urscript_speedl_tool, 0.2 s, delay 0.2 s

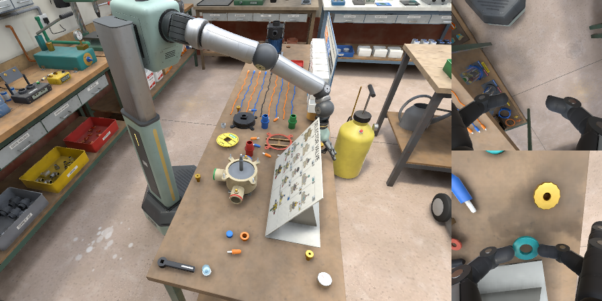R 384 827 919, -3 100 -7, 94 0 -34, 29, tips 0 -25 129, 23 92 138, 0 21 130, -23 90 139. L -311 571 1760, 0 100 0, -72 -1 69, 47, tips 0 34 129, 23 -103 129, 0 -31 130, -23 -103 129. Base. Camera 857, -3 65 76, 100 5 0

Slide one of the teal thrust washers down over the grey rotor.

speedl(in_tool([-0.002, 0.009, -0.029, 0.00, 0.00, 0.00]), a=5) # right
rq_move(228) # right
set_thumb([0.000, 0.000, 0.000]) # right
set_index([0.000, 0.000, 0.000]) # right
set_middle([0.000, -0.007, -0.002]) # right
set_ring([0.000, 0.014, -0.011]) # right
speedl(in_tool([0.000, 0.000, 0.000, 0.00, 0.00, 0.00]), a=5) # left
rq_move(158) # left
set_thumb([0.000, 0.000, 0.000]) # left
set_index([0.000, 0.000, 0.000]) # left
set_middle([0.000, 0.000, 0.000]) # left
set_ring([0.000, 0.000, 0.000]) # left
set_base([0.000, 0.000, 0.00])
